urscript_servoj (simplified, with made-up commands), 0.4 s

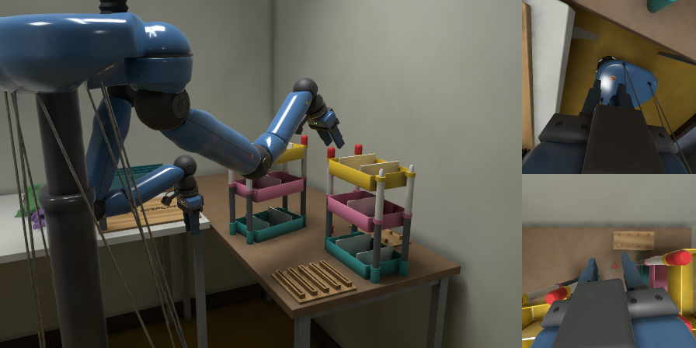R joints -29 53 76 -11 -95 14, 716 92 324, 58 11 -81, 19 -98 0, 46. L joints 10 -29 139 0 -106 0, 262 247 37, 7 2 -100, 18 -98 0, 30. Torso joints 637. Base. Camera -144 -1189 636, 40 88 -27, 91 -42 -1
right: servoj([-0.5080, 0.9238, 1.3335, -0.1846, -1.6496, 0.2419])
right: rq_move(131)
left: servoj([0.1667, -0.5033, 2.4260, -0.0045, -1.8503, 0.0083])
left: rq_move(174)
set_torso([0.637])
set_base([0.000, 0.000, 0.0000])

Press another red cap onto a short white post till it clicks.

right: servoj([-0.5080, 0.8917, 1.3258, -0.1838, -1.6106, 0.2494])
left: servoj([0.1660, -0.5037, 2.4254, -0.0046, -1.8495, 0.0088])
set_base([0.000, 0.000, 0.0003])
